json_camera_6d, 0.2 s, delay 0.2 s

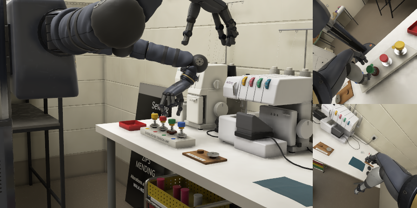R 124 -158 1025, -1 99 15, 91 -6 42, 96, tips 15 -12 123, 21 106 124, 4 106 125, -13 107 122, -28 104 102. L 62 35 1630, -1 99 15, 94 -5 35, 36, tips 14 -21 125, 24 -72 125, 7 -73 125, -10 -40 66, -21 -40 59. Base. Camera 1134, 1 -99 -15
{"right": {"position": [0.124, -0.158, 1.025], "rotation": [-0.420, -0.137, 0.897, 0.907, -0.056, 0.416], "gripper": 0.096, "thumb": [0.015, -0.012, 0.123], "index": [0.021, 0.106, 0.124], "middle": [0.004, 0.106, 0.125], "ring": [-0.013, 0.107, 0.122], "little": [-0.028, 0.104, 0.102]}, "left": {"position": [0.062, 0.035, 1.630], "rotation": [-0.354, -0.147, 0.924, 0.935, -0.046, 0.351], "gripper": 0.036, "thumb": [0.014, -0.021, 0.125], "index": [0.024, -0.072, 0.125], "middle": [0.007, -0.073, 0.125], "ring": [-0.010, -0.040, 0.066], "little": [-0.021, -0.040, 0.059]}, "base": [0.000, 0.000, 0.000]}

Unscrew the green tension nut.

{"right": {"position": [0.124, -0.158, 1.026], "rotation": [-0.420, -0.137, 0.897, 0.907, -0.057, 0.416], "gripper": 0.096, "thumb": [0.015, -0.012, 0.123], "index": [0.021, 0.106, 0.124], "middle": [0.004, 0.106, 0.125], "ring": [-0.013, 0.107, 0.122], "little": [-0.028, 0.104, 0.102]}, "left": {"position": [0.063, 0.037, 1.631], "rotation": [-0.354, -0.145, 0.924, 0.935, -0.047, 0.351], "gripper": 0.037, "thumb": [0.014, -0.021, 0.125], "index": [0.024, -0.072, 0.125], "middle": [0.007, -0.073, 0.125], "ring": [-0.010, -0.040, 0.066], "little": [-0.021, -0.040, 0.060]}, "base": [0.000, 0.000, 0.000]}
